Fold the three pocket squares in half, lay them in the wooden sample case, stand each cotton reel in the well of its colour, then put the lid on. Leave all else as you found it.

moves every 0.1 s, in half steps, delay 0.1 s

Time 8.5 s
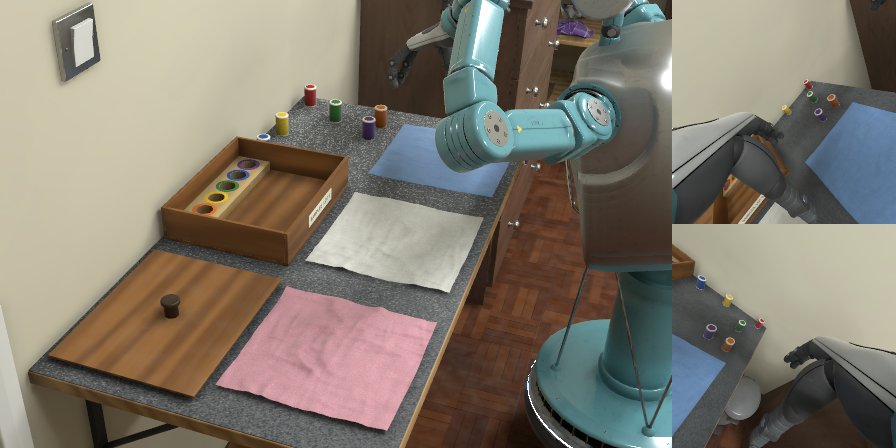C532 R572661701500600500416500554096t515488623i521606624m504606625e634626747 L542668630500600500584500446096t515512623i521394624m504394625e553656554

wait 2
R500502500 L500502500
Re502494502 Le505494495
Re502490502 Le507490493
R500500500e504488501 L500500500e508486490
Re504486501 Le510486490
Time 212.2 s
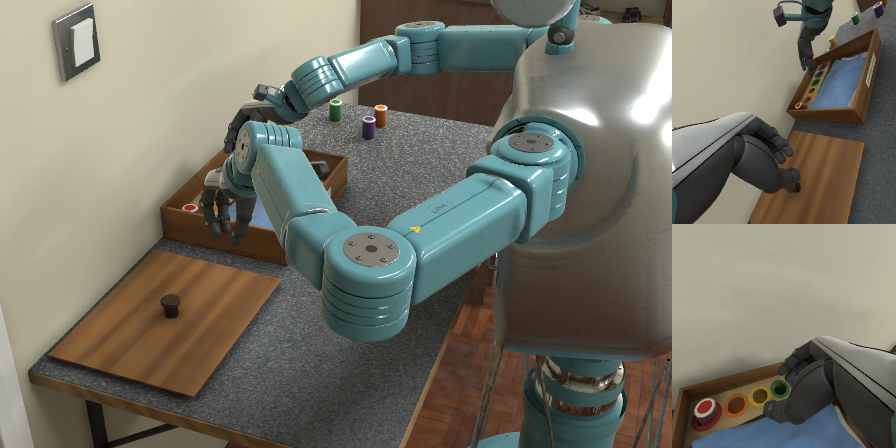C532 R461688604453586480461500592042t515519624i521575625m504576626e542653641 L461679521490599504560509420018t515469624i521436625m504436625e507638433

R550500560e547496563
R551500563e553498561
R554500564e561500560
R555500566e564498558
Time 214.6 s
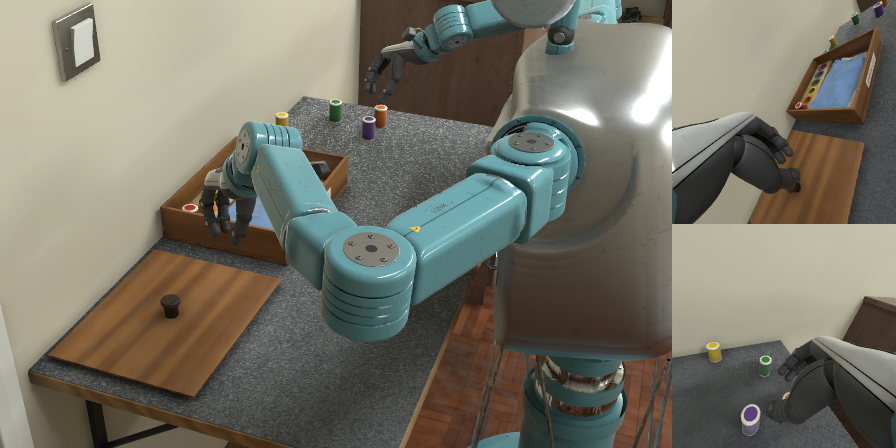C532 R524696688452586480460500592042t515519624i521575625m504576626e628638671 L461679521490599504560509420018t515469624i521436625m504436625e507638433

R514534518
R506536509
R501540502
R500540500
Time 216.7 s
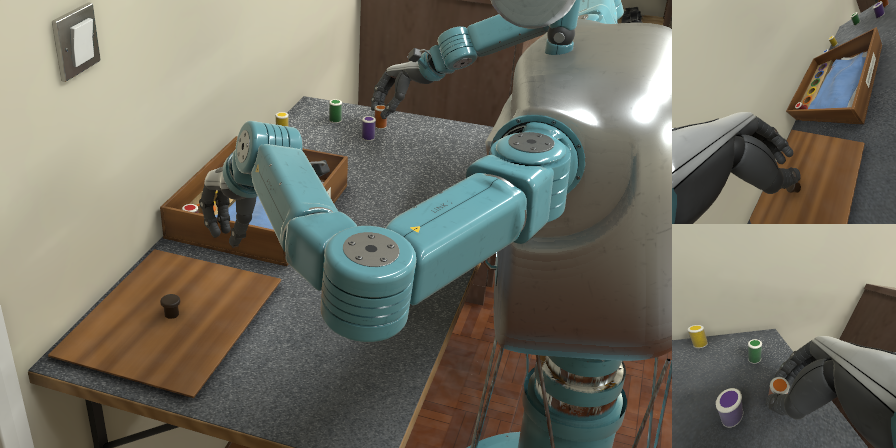C532 R526706691452585480461500592022t516528624i521565626m504564626e627640672 L461679521490599504560509420018t515469624i521436625m504436625e507638433

hold
hold
hold
R502482499
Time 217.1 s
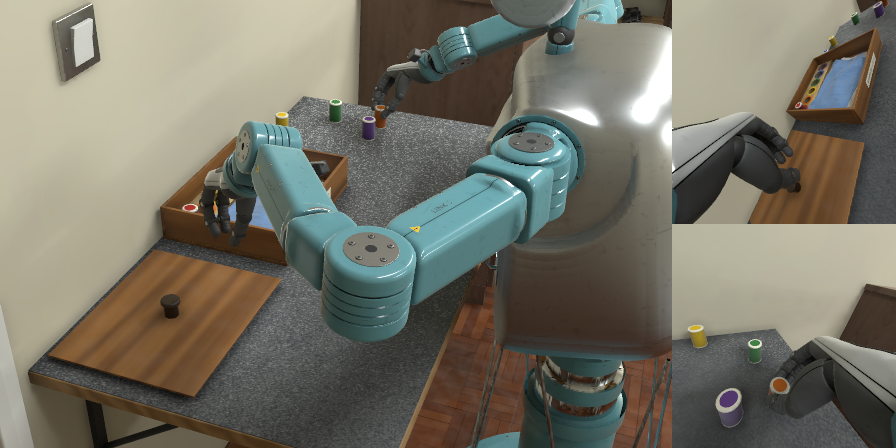C532 R526707691452585480461500592022t516528624i521564625m504564625e627640672 L461679521490599504560509420018t515469624i521436625m504436625e507638433

R502464499
R502454499
R501454497
R499454496
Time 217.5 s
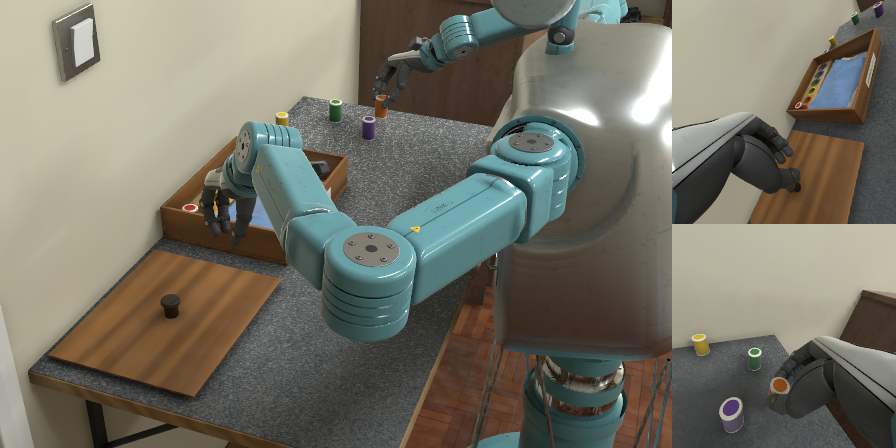C532 R527698690452586480461500592022t516527624i521564625m504564625e630637671 L461679521490599504560509420018t515469624i521436625m504436625e507638433

R493456492
R483458479
R471456464
R459462452
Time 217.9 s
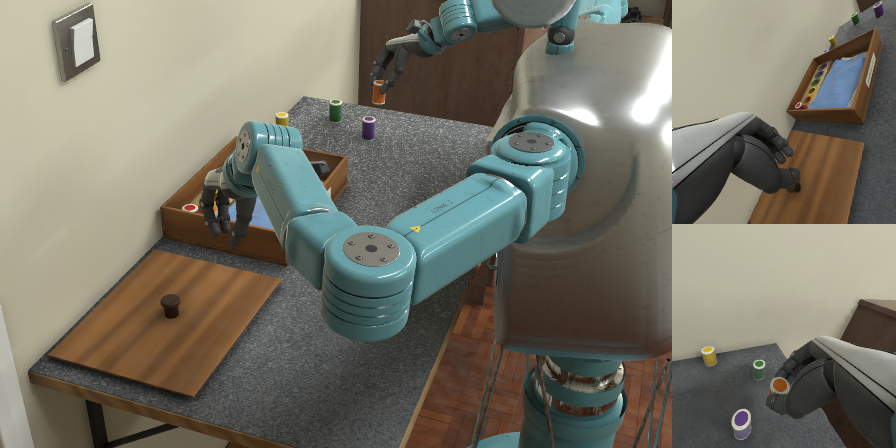C532 R523688686452585480461500592022t516528624i521564625m504564625e629637671 L461679521490599504560509420018t515469624i521436625m504436625e507638433

R455472447
R454484445
R457494446e449514512
R457498446e444512510
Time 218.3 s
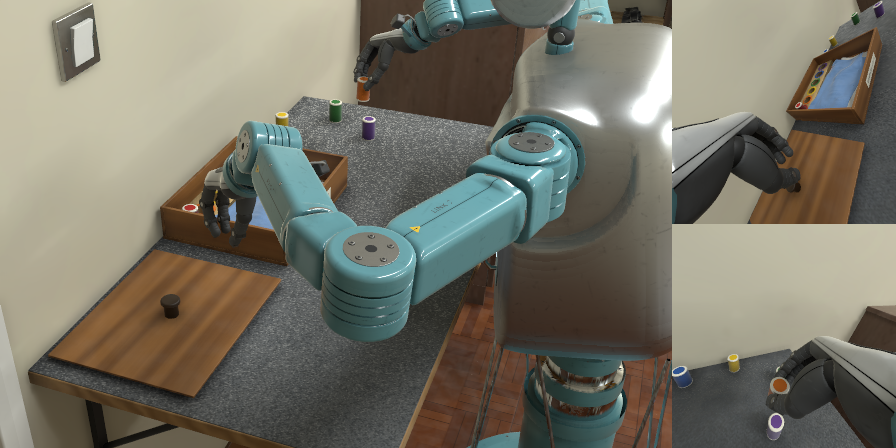C532 R514685675452586480461500592022t516527624i521564625m504564625e619641674 L461679521490599504560509420018t515469624i521436625m504436625e507638433

R453498443
R451502442
R450500440
R449498439502500499500
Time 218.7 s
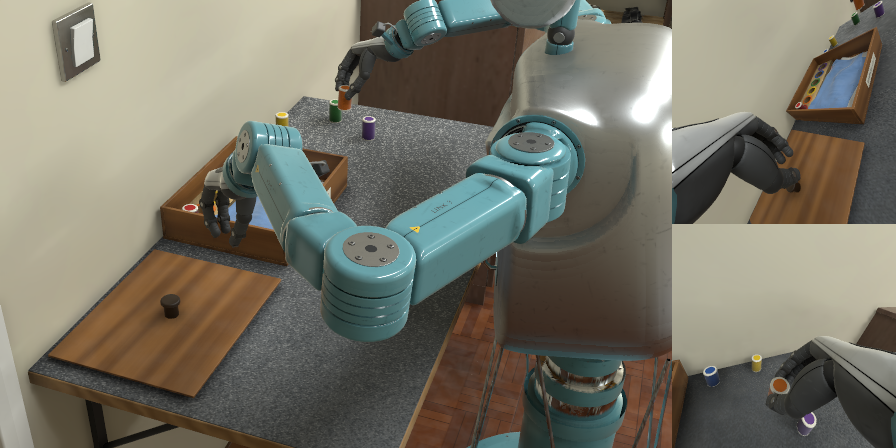C532 R504684662452586480461500592022t516528624i521564625m504564625e605644675 L461679521490599504560509420018t515469624i521436625m504436625e507638433

R446498436
R443500434e414512489
R445500434
R445498434
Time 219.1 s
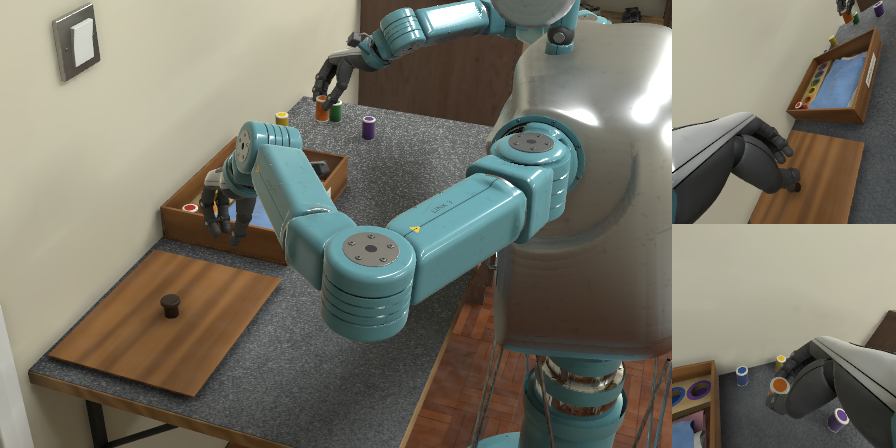C532 R492684648453586481461499592022t516528624i521564625m504564625e587647673 L461679521490599504560509420018t515469624i521436625m504436625e507638433

R443500434
R443500433
R444500432e418506462
R444500432503502501500e420502457
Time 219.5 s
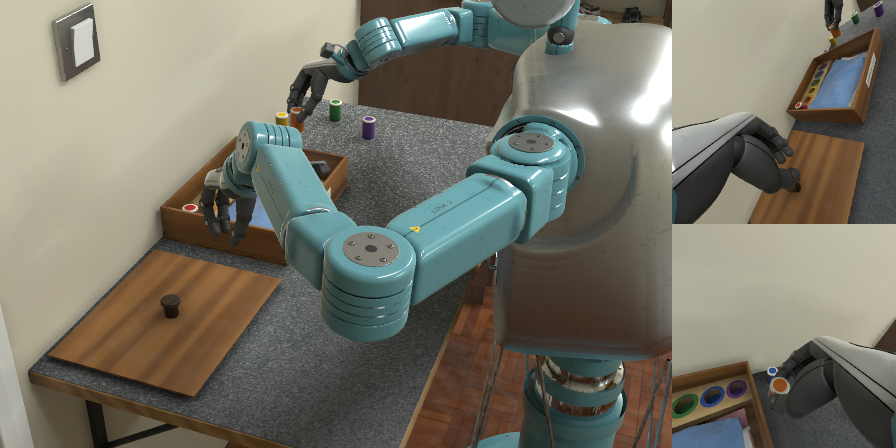C532 R479684632453586481461499592022t516528624i521564625m504564625e569650666 L461679521490599504560509420018t515469624i521436625m504436625e507638433

R443500434e425502453
R443500434e430502450
R446500436
R447498439
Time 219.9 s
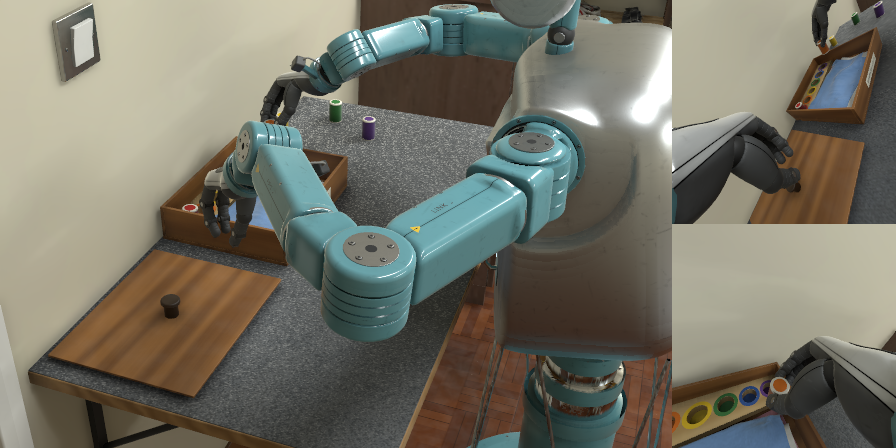C532 R467684618453586482462498592022t516528624i521564625m504564625e554651655 L461679521490599504560509420018t515469624i521436625m504436625e507638433

R448498441
R451498442t500510497m500495498
R452500444e453492443
R452502444
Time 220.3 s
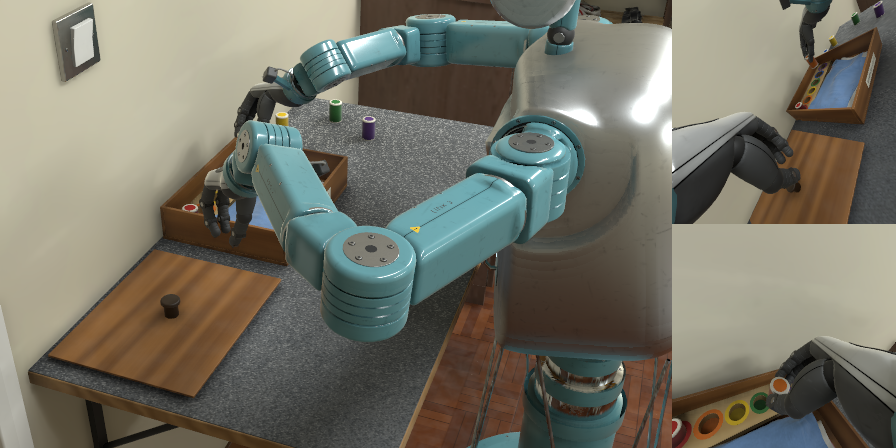C532 R456684606452586482462498592021t516528624i521564625m504564625e543650643 L461679521490599504560509420018t515469624i521436625m504436625e507638433

R449504443t500510498
R449510443
R450514445t500511497i499495499m500494498
R458520454t500513497i499494499
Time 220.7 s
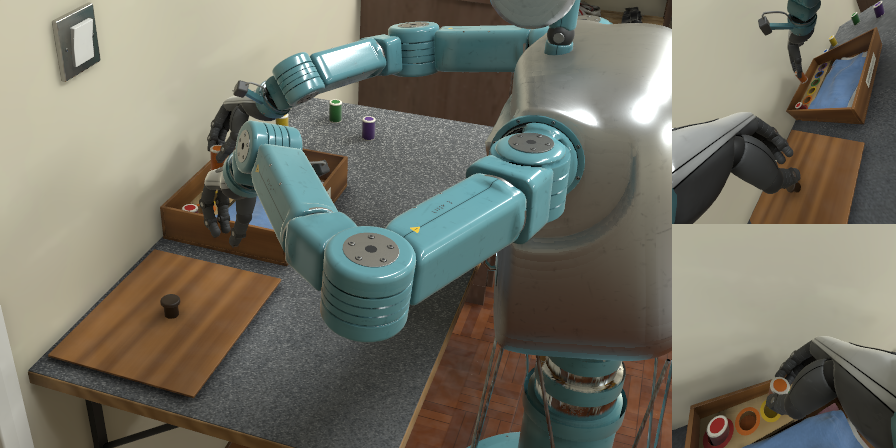C532 R446686596453586482462498592022t516528624i521564625m504564625e535651628 L461679521490599504560509420018t515469624i521436625m504436625e507638433

R469522467
R484526481t500512497
R492530490i500493498e497506486
R497536499
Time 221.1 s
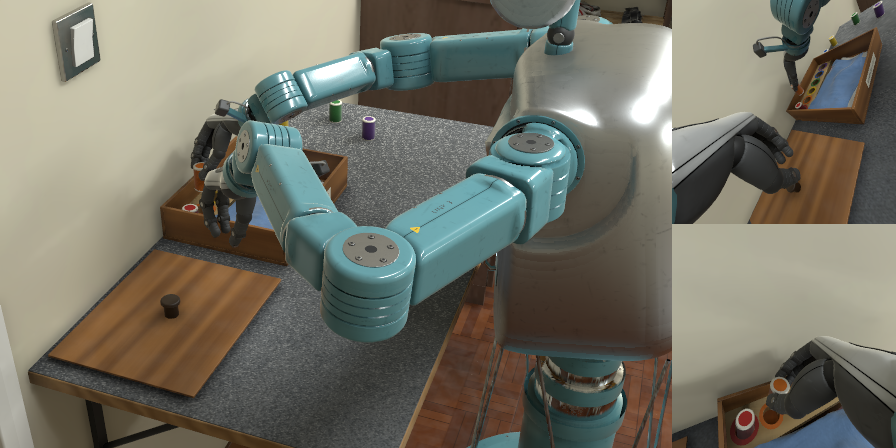C532 R442692591452586482462498592021t516528624i521564625m504564625e532652621 L461679521490599504560509420018t515469624i521436625m504436625e507638433

R500538500
R502526499
hold
hold
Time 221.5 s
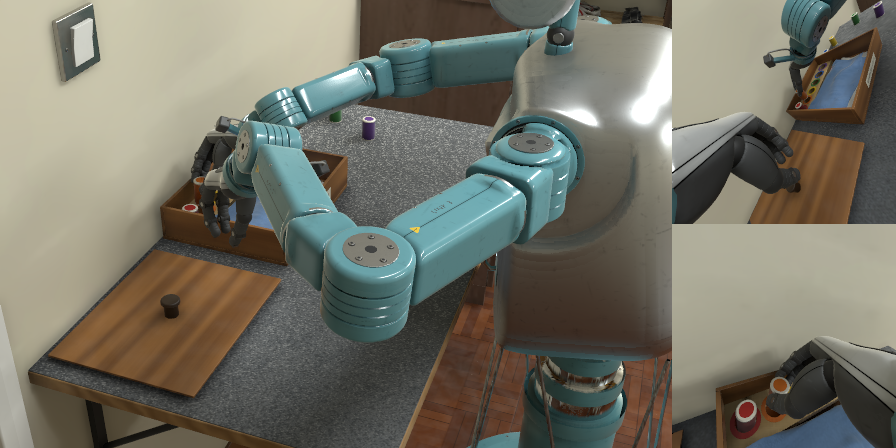C532 R442697591452586482461498592021t516528624i521564625m504564625e533655620 L461679521490599504560509420018t515469624i521436625m504436625e507638433

hold
R500502500
R502504499
R502506499
R502508499
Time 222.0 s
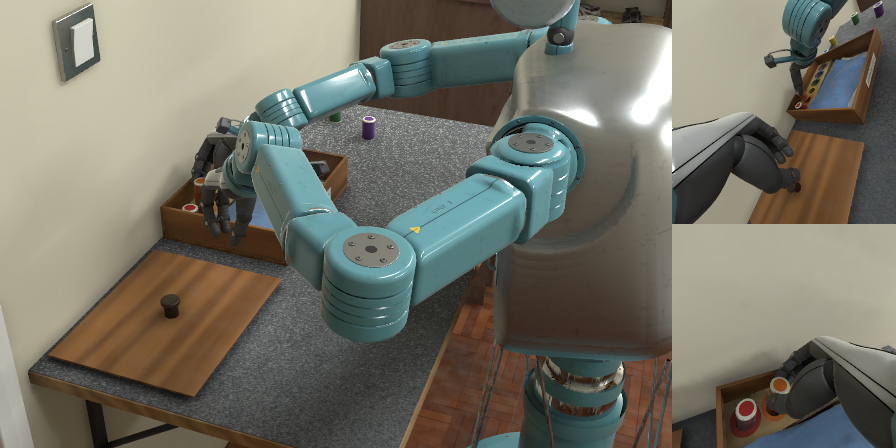C532 R442698591452586482461498592021t516528624i521564625m504564625e533655620 L461679521490599504560509420018t515469624i521436625m504436625e507638433

R501508497
R501510497
R502510499
R500512500
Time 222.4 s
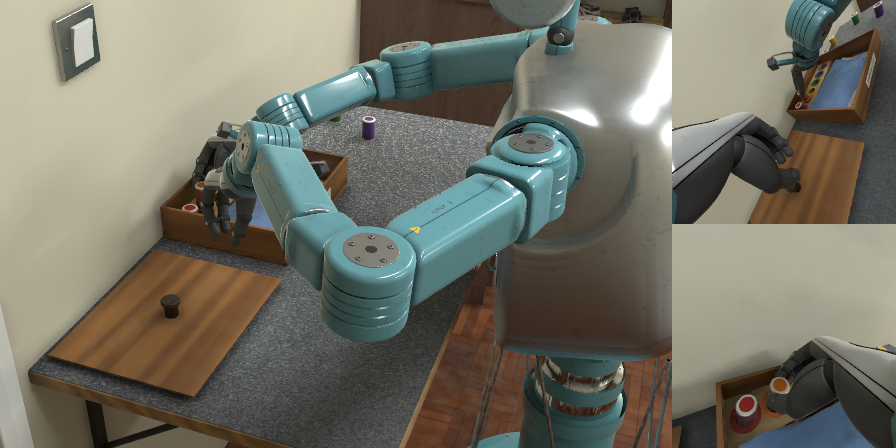C532 R442700590452586482461498592021t516528624i521564625m504564625e533656620 L461679521490599504560509420018t515469624i521436625m504436625e507638433

R500512500
R500512500
R500510500
R500510500
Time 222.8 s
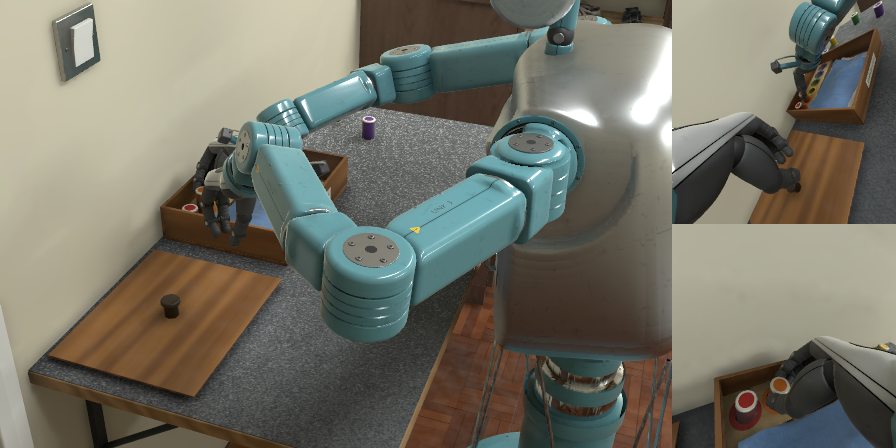C532 R442702590452586482461498592021t516528624i521564625m504564625e533658620 L461679521490599504560509420018t515469624i521436625m504436625e507638433

R500508500
R500506500
R500504500
hold
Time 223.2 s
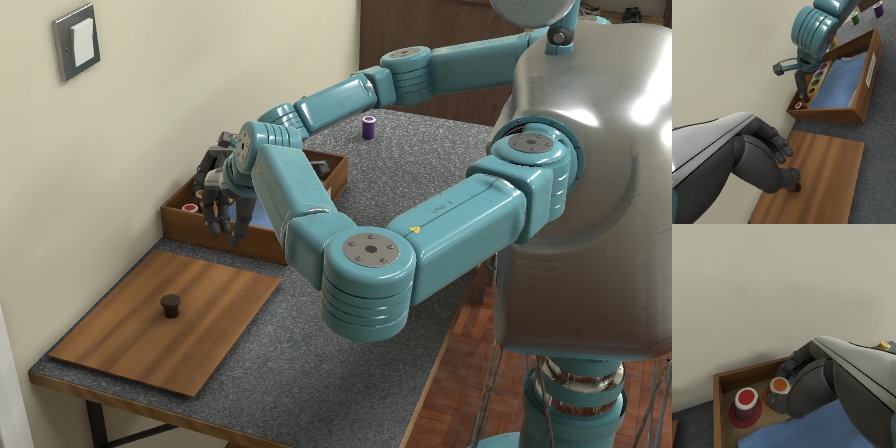C532 R442703590452586482461498592021t516528624i521564625m504564625e534658619 L461679521490599504560509420018t515469624i521436625m504436625e507638433

R500502500
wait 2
Rt499506499i500497499m500497499
Rt501500500i500499500m500499500
Rt500499500i500501500m500501500
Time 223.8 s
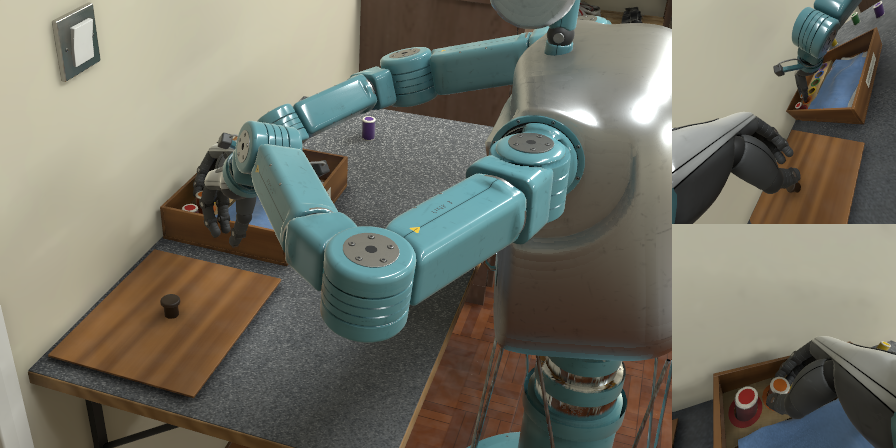C532 R442704590452586482461498592022t516527625i521564625m504564625e534659619 L461679521490599504560509420018t515469624i521436625m504436625e507638433

Rt500499500i500502500m500502500
Rt500499500i500503500m500503500
Rt500499500
hold
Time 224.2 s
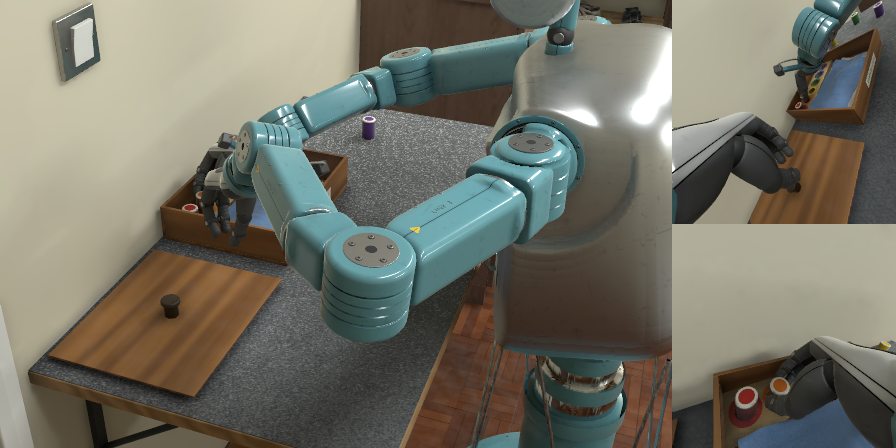C532 R442704590452586482461498592026t516526625i521567625m504567626e534659619 L461679521490599504560509420018t515469624i521436625m504436625e507638433

Rm500501500
hold
Rt499500500
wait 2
R500490500
R500480500
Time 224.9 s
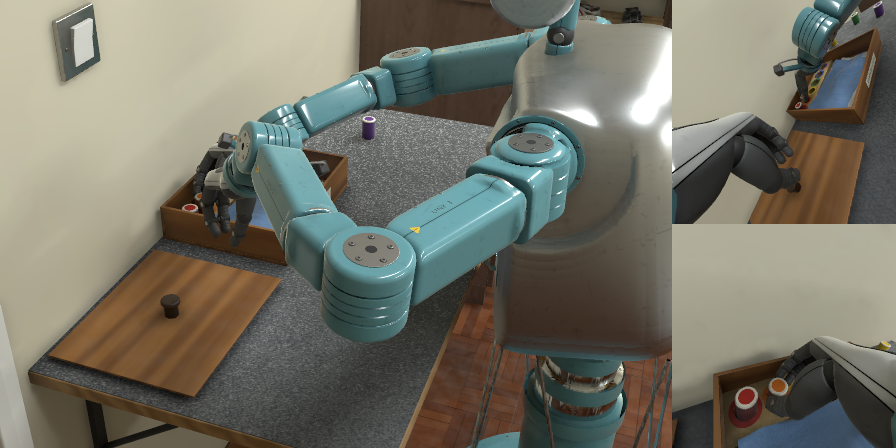C532 R442702590452586482461498592028t515525625i521568625m504568626e533658619 L461679521490599504560509420018t515469624i521436625m504436625e507638433

R500476500
R500476500
R500476500
R500478500
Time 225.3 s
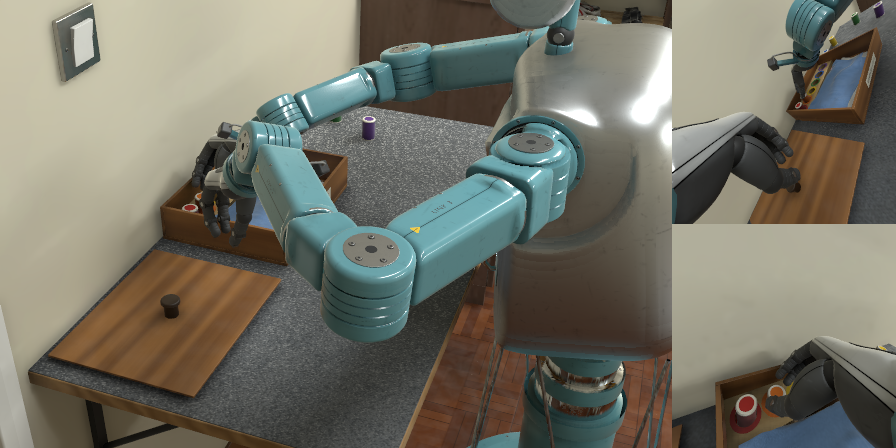C532 R442698590452586482462498592028t515525625i521568625m504568626e533656620 L461679521490599504560509420018t515469624i521436625m504436625e507638433

R500486500
hold
hold
hold
R506490510t500496500i500505500m500505500e501488513
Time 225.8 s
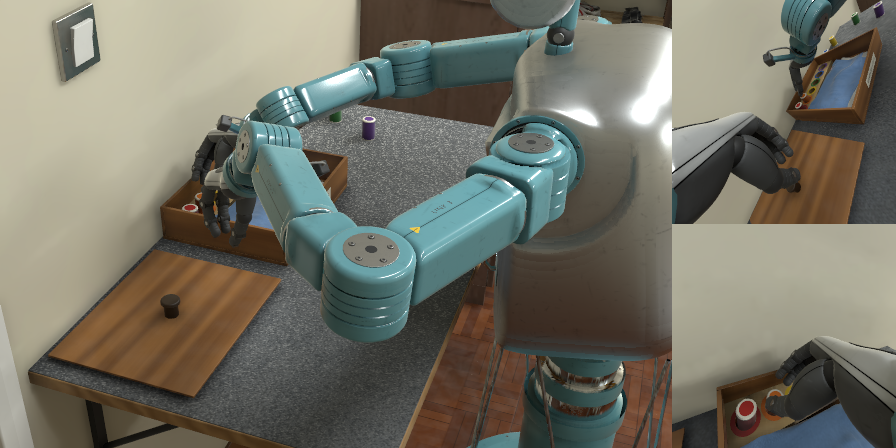C532 R442696590452586482461498592028t515525625i521568625m504568626e533655620 L461679521490599504560509420018t515469624i521436625m504436625e507638433

R513480523500502500500t500493500i500508500m500507500
R517472532
R521474535500504500500
R520474539i500501500
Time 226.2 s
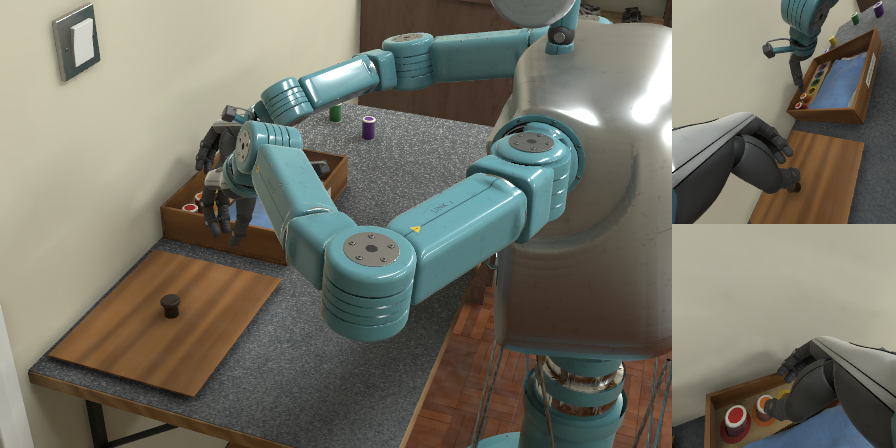C532 R445692595452586482463498593041t515519625i521575625m504574626e535653627 L461679521490599504560509420018t515469624i521436625m504436625e507638433

R522478543500504500500
R523486547499506498500
R525494550499506498500e522494543
R527500556500506500500e525496546
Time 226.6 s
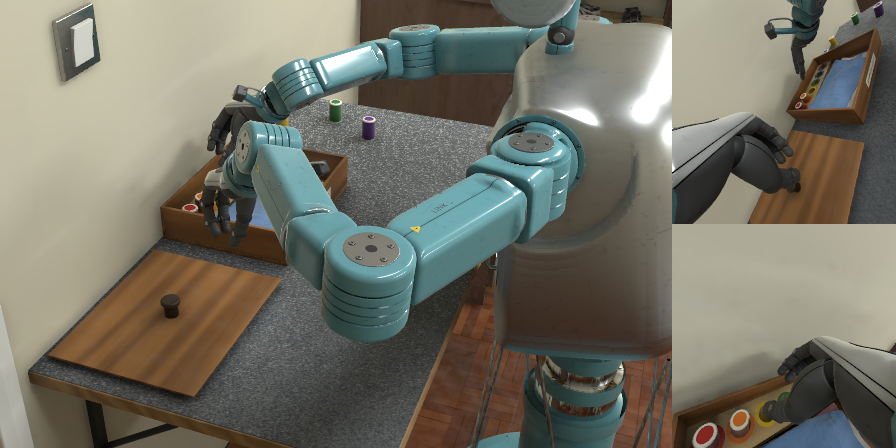C532 R451688606451586484466498594042t515518625i521576625m504575626e539652636 L461679521490599504560509420018t515469624i521436625m504436625e507638433

R527500560500506500500e529500546
R526502565500506500500e531502546
R525500568500508500500e533500545
R525502572500508500500e535500544
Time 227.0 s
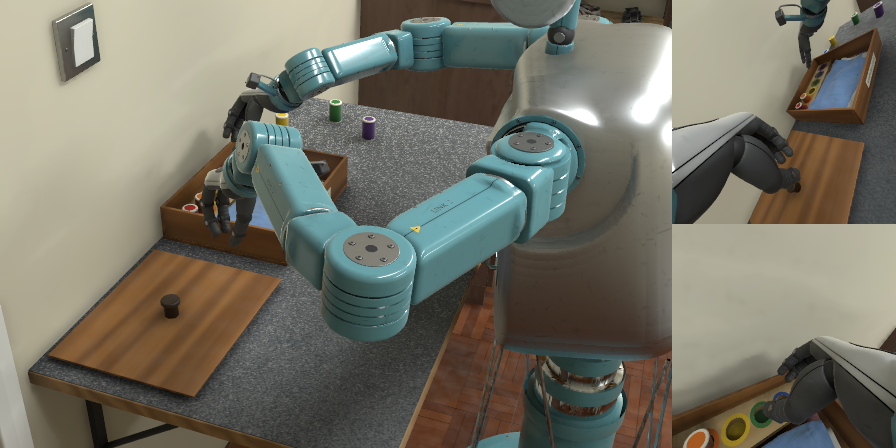C532 R456688620450586487471498596042t515518625i521576625m504575626e546652646 L461679521490599504560509420018t515469624i521436625m504436625e507638433

R524500575500508500500e536498541
R524502575500508500500e538498541
R524502576498508501500
R523502577497508499500
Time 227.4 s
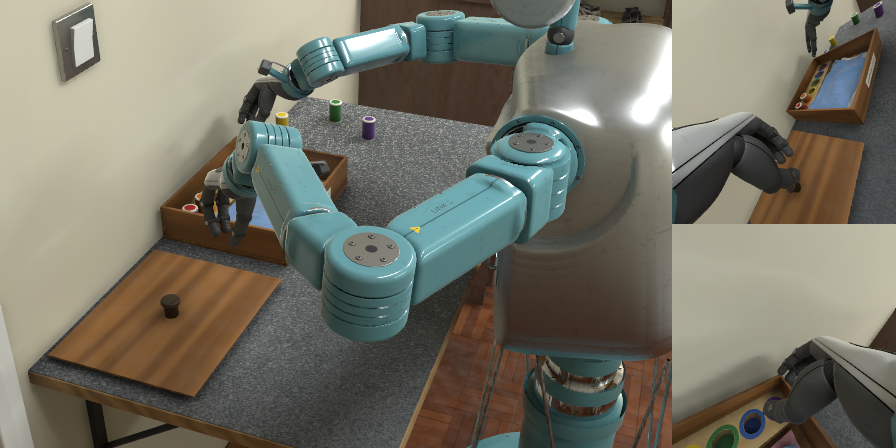C532 R461688634449586489476498597042t515518625i521576625m504575626e554652655 L461679521490599504560509420018t515469624i521436625m504436625e507638433

R523502577499508498500
R522502575500508500500
R521502573500506500500e536494526
R518502571500506500500e533490523
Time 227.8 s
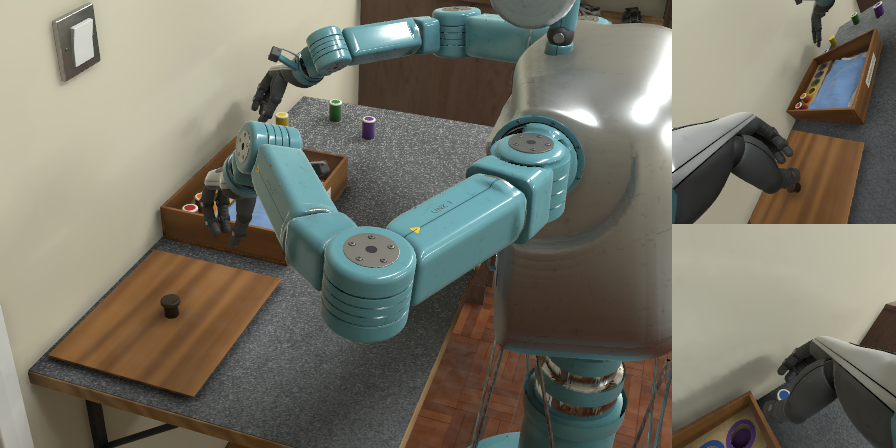C532 R466689650449586491482499598042t515518625i521576625m504575626e562651661 L461679521490599504560509420018t515469624i521436625m504436625e507638433

R517502569501506502500
R517508569500506500500
R518514571500506500500
R518522571
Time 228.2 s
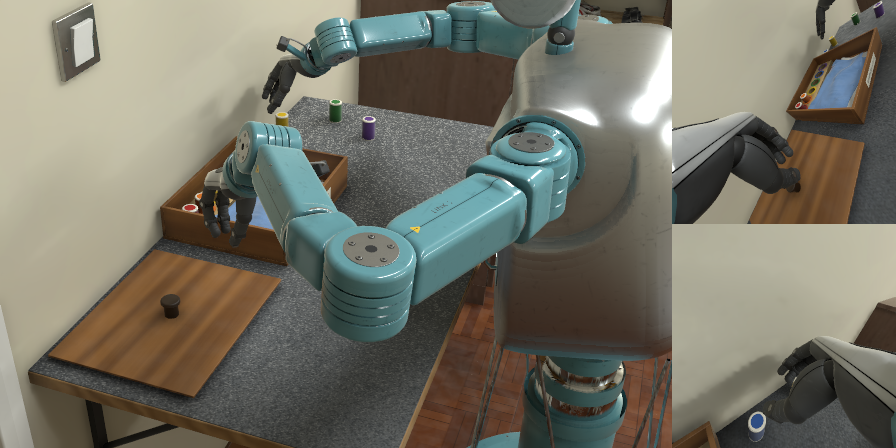C532 R470690667449586493486499599042t515518625i521576625m504575626e568651665 L461679521490599504560509420018t515469624i521436625m504436625e507638433

R516530567500504500500
R512536556500504500500e518506508
R509538539500504500500e512506504
R505538522
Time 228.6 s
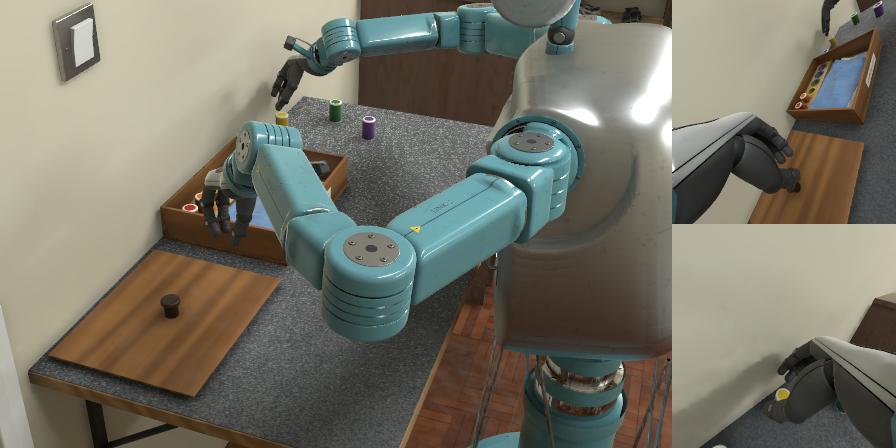C532 R472696678449586494488500599042t515518625i521576625m504575626e573653667 L461679521490599504560509420018t515469624i521436625m504436625e507638433

R502538510
R501540502
R500538500
R500524500
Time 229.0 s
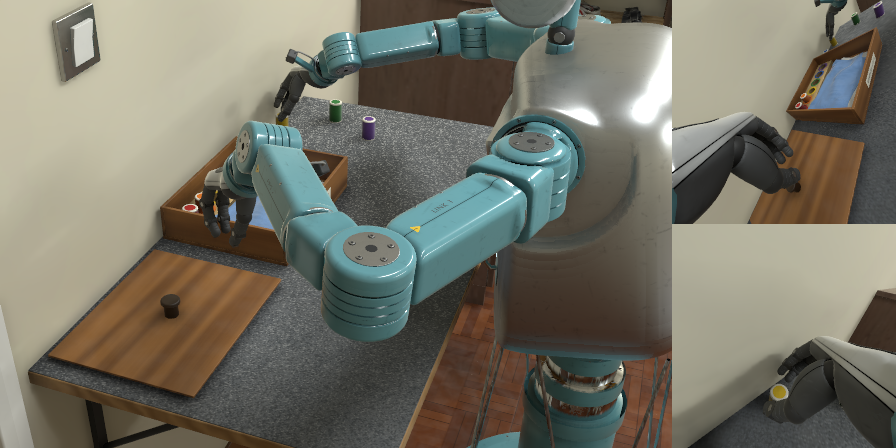C532 R473705680449586495489500599042t515518625i521576625m504575626e573656666 L461679521490599504560509420018t515469624i521436625m504436625e507638433

hold
hold
hold
Rt500506500i500495500m500494500
hold
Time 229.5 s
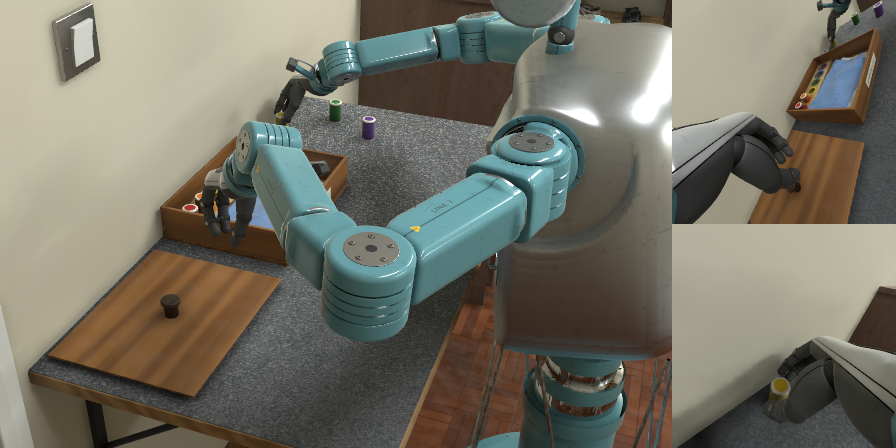C532 R473707680449586495489500599040t515519625i521575625m504574626e573657666 L461679521490599504560509420018t515469624i521436625m504436625e507638433

Rt500506500i500495500m500494500
Rt500505500i500495500m500494500
Rt500505500i500495500m500494500
Rt500505500i500495500m500494500
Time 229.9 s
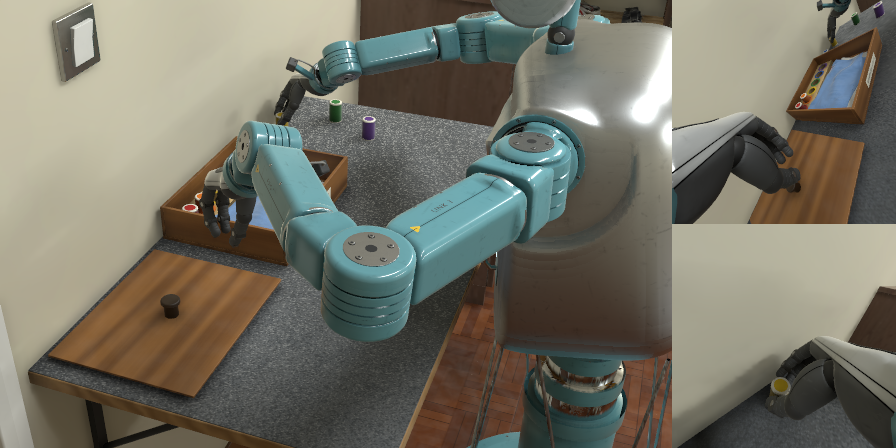C532 R473706680448586495489500599025t515526625i521567625m504566626e573657666 L461679521490599504560509420018t515469624i521436625m504436625e507638433

Rt500501500i500495500m500499500
Ri500495500
Rt500500499i500494500
Rt500507498i500498499m501496498
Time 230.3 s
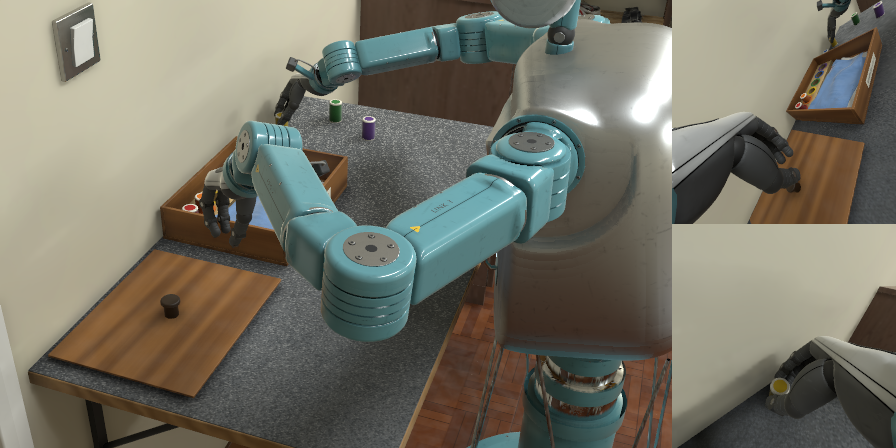C532 R473706680448586495489499599024t515525625i521563626m504565626e573657666 L461679521490599504560509420018t515469624i521436625m504436625e507638433

Rt501512497i500496498m501495498
Rt501511498i500498499m500496499
Rt501510498i499496499
Rt501510498m500495499
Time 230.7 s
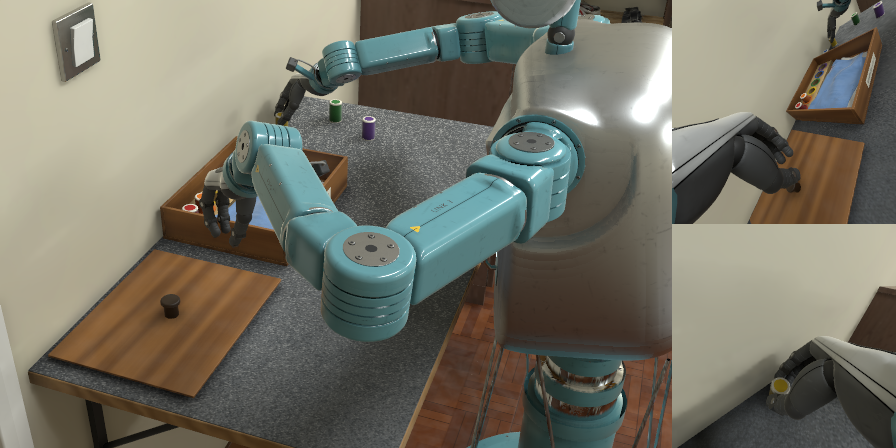C532 R473706680448586495489500599022t515528624i521564626m504565626e573657666 L461679521490599504560509420018t515469624i521436625m504436625e507638433

Ri499494498
hold
Rt500509498
hold
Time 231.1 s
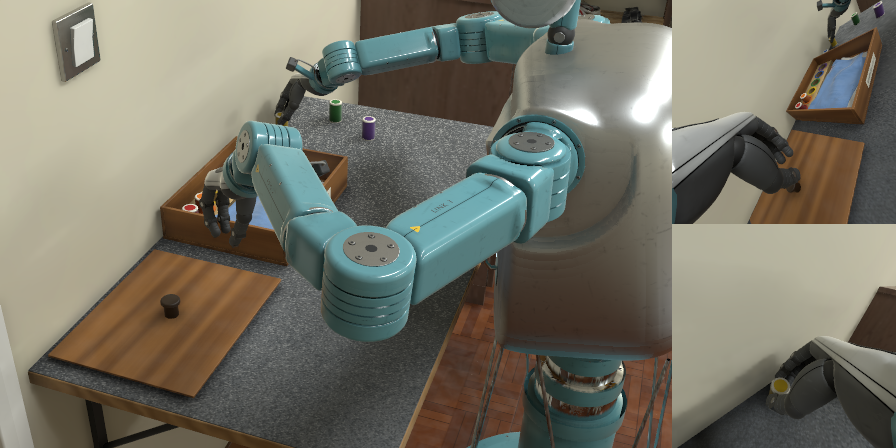C532 R473706680449586495489499599021t515527624i521563625m504564626e573657666 L461679521490599504560509420018t515469624i521436625m504436625e507638433

hold
R500486500
R502470499
R502460499
R502458499
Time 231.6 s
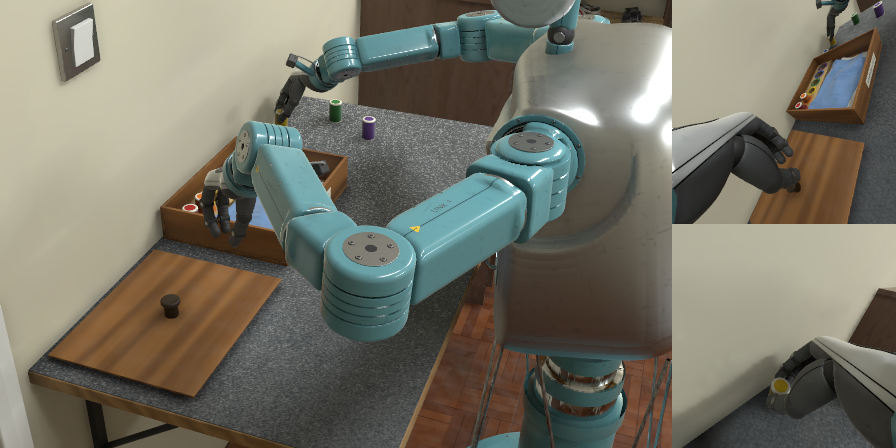C532 R473701680448586495489499599021t515527624i521563625m504564626e573655667 L461679521490599504560509420018t515469624i521436625m504436625e507638433

R501458497e503478507
R502456495e503476507
R500454483500498500500
R495452472500496500500
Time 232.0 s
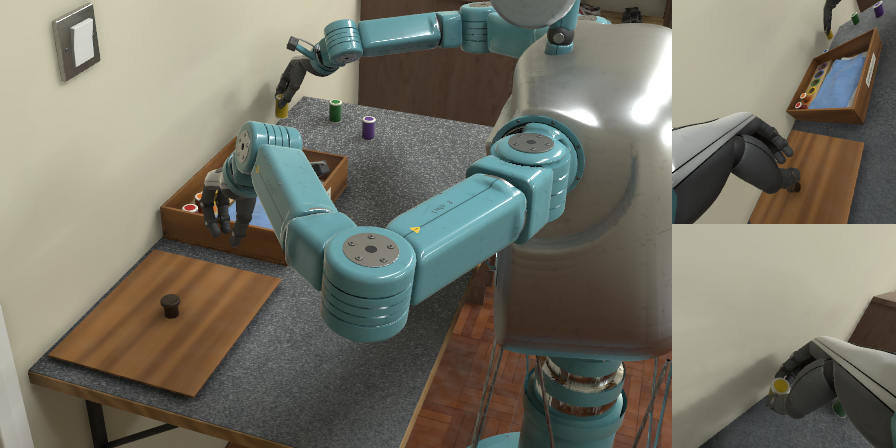C532 R473693679448586495489499599021t515527624i521563625m504564626e573651668 L461679521490599504560509420018t515469624i521436625m504436625e507638433

R492456458500494500500
R491466450500494500500
R488480449502494499500
R488492449502494499500
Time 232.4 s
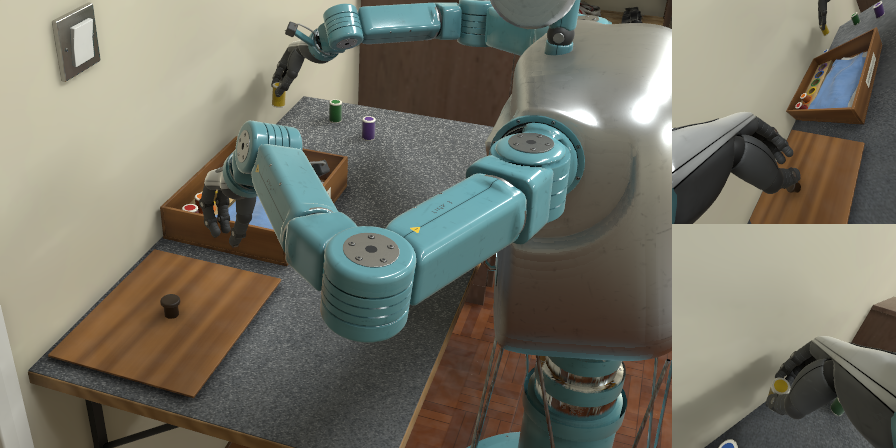C532 R472685670448585493485499599021t515527624i521563625m504564626e571649667 L461679521490599504560509420018t515469624i521436625m504436625e507638433

R485498446499492498500e478496489
R486500443499492498500e475496486
R483500438500492500500e472500483
R482500434500492500500e468502480
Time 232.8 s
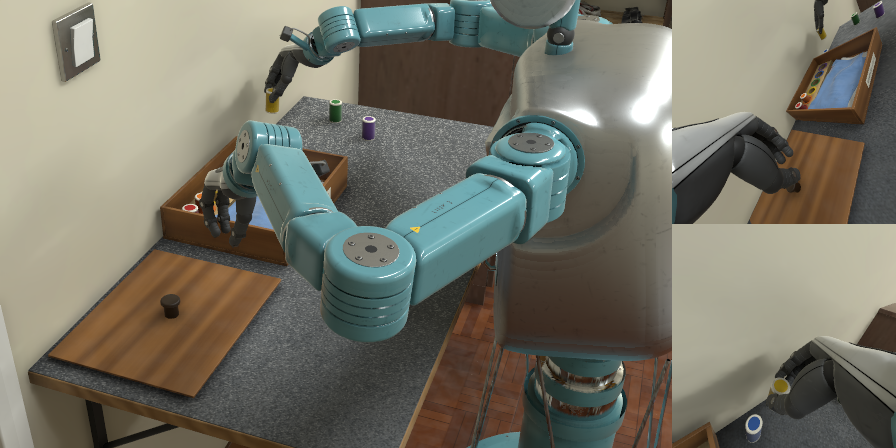C532 R469684658450586491480499598021t515527624i521563625m504564626e566649664 L461679521490599504560509420018t515469624i521436625m504436625e507638433

R479500433502492499500e465502477
R479498433502492499500e464502476
R479498431500492500500e463502472
R476500430500492500500e462502470
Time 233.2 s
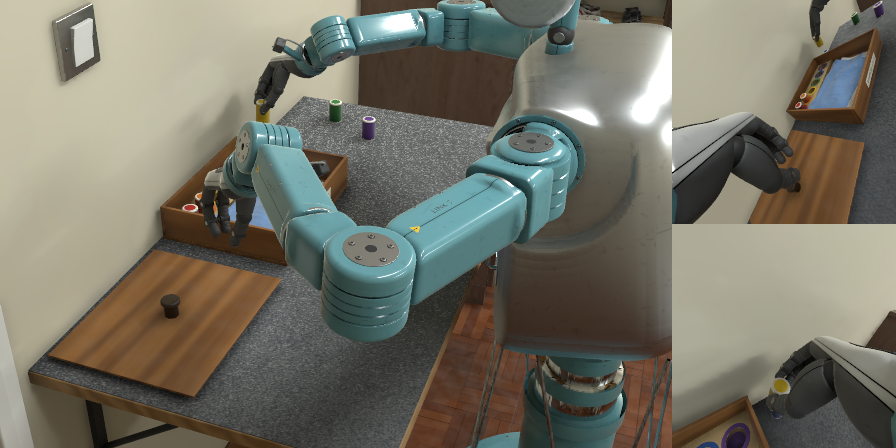C532 R464684644451586488474498597021t515527624i521563625m504564626e558649659 L461679521490599504560509420018t515469624i521436625m504436625e507638433

R476500430500492500500e461500466
R474500431502492499500
R475498432502492499500
R476500436499494498500
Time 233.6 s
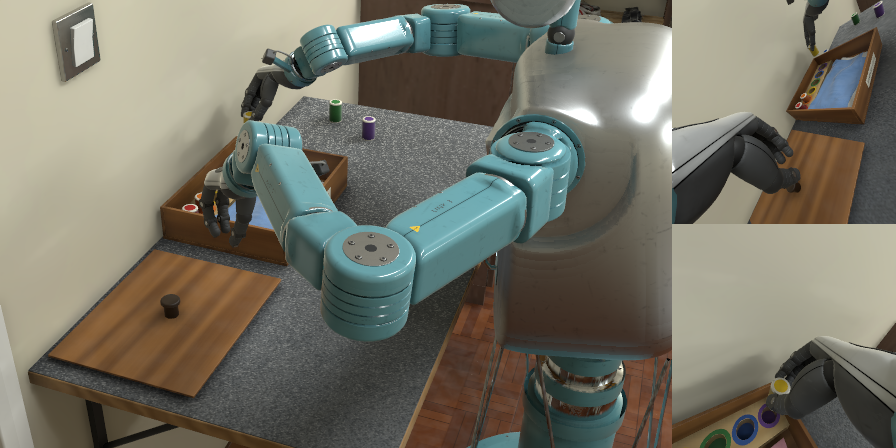C532 R459684629452586486469497595021t515527624i521563625m504564626e550649651 L461679521490599504560509420018t515469624i521436625m504436625e507638433

R475500439500494500500
R474500441500494500500e467496461
R473500444500494500500e467494461
R474500446500496500500e470496458
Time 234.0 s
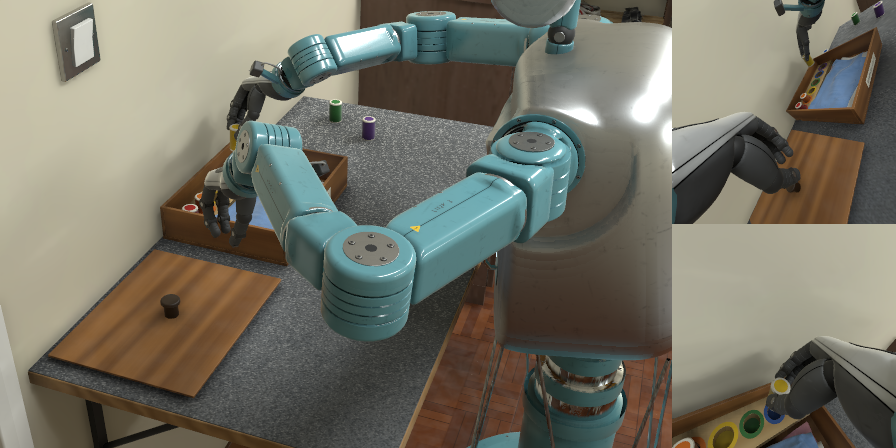C532 R454684616453587484464498593021t515527624i521563625m504564626e543649643 L461679521490599504560509420018t515469624i521436625m504436625e507638433

R472508447500496500500e471502454
R472516447500496500500e472506453
R475524454500496500500e478510457
R480528467e485512467
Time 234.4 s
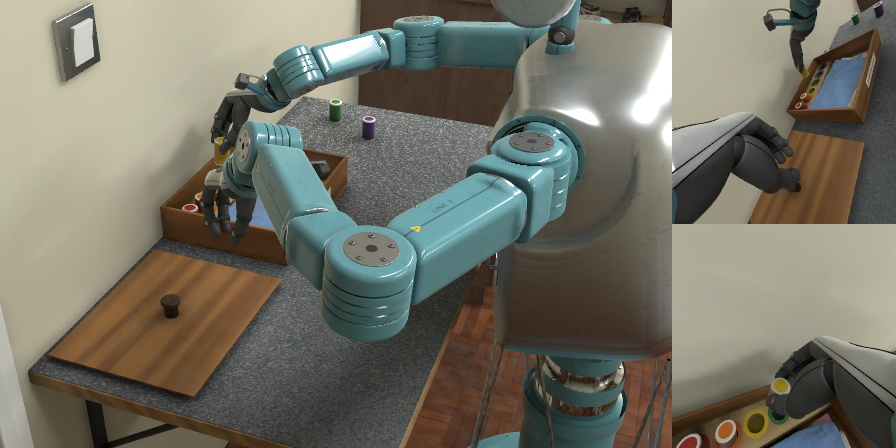C532 R448687604454587483462498592021t515527624i521563625m504564626e537650633 L461679521490599504560509420018t515469624i521436625m504436625e507638433

R491530482501498502500
R497534493t499509498i500496499m500495498
R499534498
R500534500
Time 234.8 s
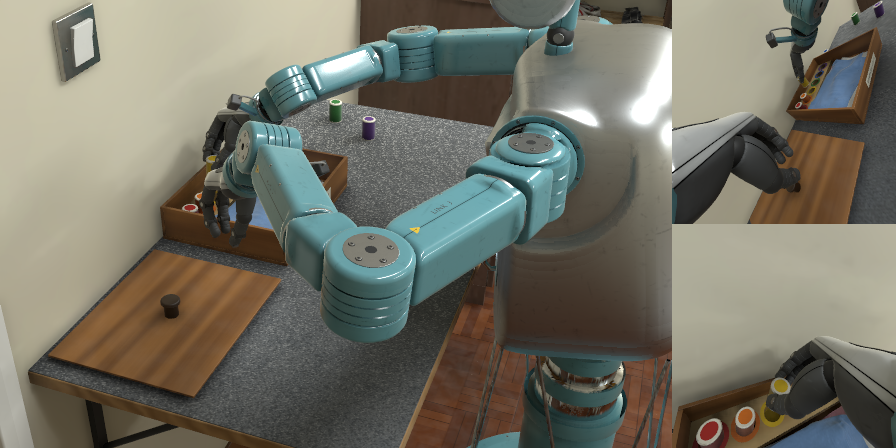C532 R446694601453587483461497592022t515527624i521563625m504564626e536654630 L461679521490599504560509420018t515469624i521436625m504436625e507638433

R501522502
hold
R500500500
hold
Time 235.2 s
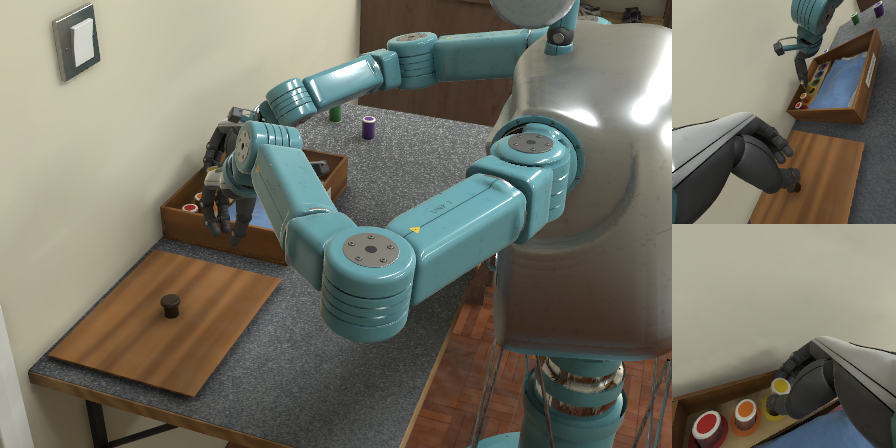C532 R446697601453587483461497592022t515527624i521563625m504564626e537655630 L461679521490599504560509420018t515469624i521436625m504436625e507638433

hold
R500502500t500510498i500495499m501494498
R501504502t500511498
R501508502m500494497
R501508502t500511497
